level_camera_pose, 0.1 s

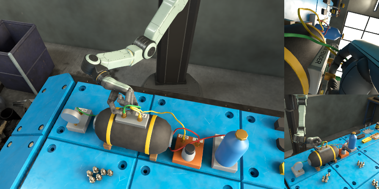R -94 768 475, 9 41 -91, 99 -11 4, 2, tips 19 41 128, 27 68 130, 8 54 75, -14 52 67. Base. Camera 1790, -2 80 60, 100 3 0
R477692369509541409599489504002t500500500i500500500m500500500r500500500 B500500500

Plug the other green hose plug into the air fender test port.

R476694368508541409599489504000t505517492i500485492m500499500
